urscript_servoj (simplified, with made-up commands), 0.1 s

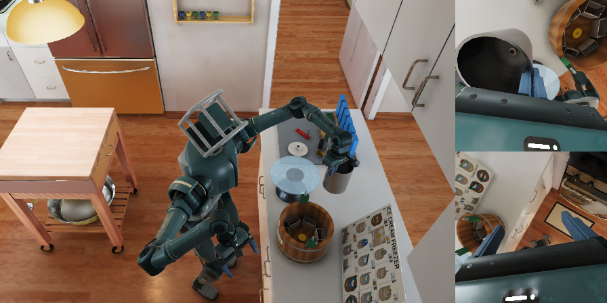R joints 130 77 -84 110 -80 107 -125, 390 -380 372, 42 0 -91, -32 -94 -15, 110. L joints 123 34 -109 75 116 -98 8, 522 221 299, 0 0 -100, -49 -87 0, 3. Torso joints 452. Base. Camera 617 -875 1507, -34 59 -73, 87 50 0
right: servoj([2.2613, 1.3397, -1.4735, 1.9143, -1.3938, 1.8744, -2.1781])
right: rq_move(0)
left: servoj([2.1530, 0.5955, -1.8948, 1.3004, 2.0198, -1.7191, 0.1426])
left: rq_move(249)
set_torso([0.452])
set_base([0.000, 0.000, 0.0000])

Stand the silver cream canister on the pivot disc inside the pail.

right: servoj([2.2613, 1.3418, -1.4734, 1.9147, -1.3939, 1.8742, -2.1794])
left: servoj([2.1516, 0.5519, -1.8773, 1.2747, 2.0217, -1.7306, 0.1297])
left: rq_move(255)
set_base([0.000, 0.000, 0.0003])
